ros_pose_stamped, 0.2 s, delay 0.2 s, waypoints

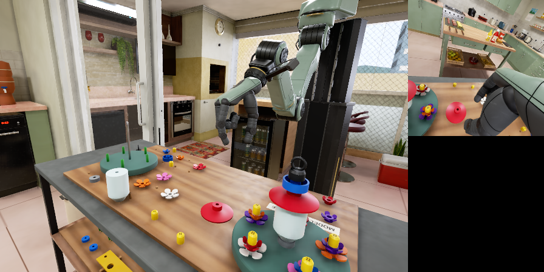R 727 257 203, 5 20 -98, 97 -23 0, 26, tips 20 25 149, 20 87 150, 8 53 90, -13 49 80. Base. Camera 1062 654 345, -49 -83 -26, -86 50 3
pose: {position: {x: 0.7272, y: 0.2575, z: 0.2025}, orientation: {x: -0.779, y: -0.618, z: -0.083, w: 0.064}}
gripper: {position: 0.0263}
thumb: {thumb_x: 0.0197, thumb_y: 0.0245, thumb_z: 0.1486}
index: {index_x: 0.0198, index_y: 0.0872, index_z: 0.1498}
middle: {middle_x: 0.0079, middle_y: 0.0527, middle_z: 0.0898}
ring: {ring_x: -0.0131, ring_y: 0.0486, ring_z: 0.0798}
base: {forward: 0.0000, left: 0.0000, turn_left: 0.000}

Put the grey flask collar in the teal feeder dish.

pose: {position: {x: 0.7286, y: 0.2575, z: 0.2018}, orientation: {x: -0.777, y: -0.621, z: -0.078, w: 0.063}}
gripper: {position: 0.0265}
thumb: {thumb_x: 0.0198, thumb_y: 0.0246, thumb_z: 0.1486}
index: {index_x: 0.0201, index_y: 0.0872, index_z: 0.1501}
middle: {middle_x: 0.0078, middle_y: 0.0520, middle_z: 0.0895}
ring: {ring_x: -0.0131, ring_y: 0.0486, ring_z: 0.0799}
base: {forward: 0.0589, left: -0.0017, turn_left: -0.060}
